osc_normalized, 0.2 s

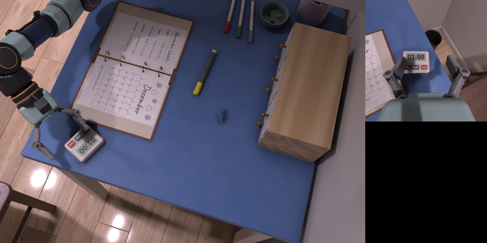R 120 -349 59, 68 -38 -63, -40 -91 12, 90. Base. Camera 454 -524 922, -10 33 -94, 95 30 0

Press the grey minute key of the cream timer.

[-0.053, 0.031, 0.191, 0.006, 0.003, -0.002, -0.88, 0.000, 0.000, 0.000]
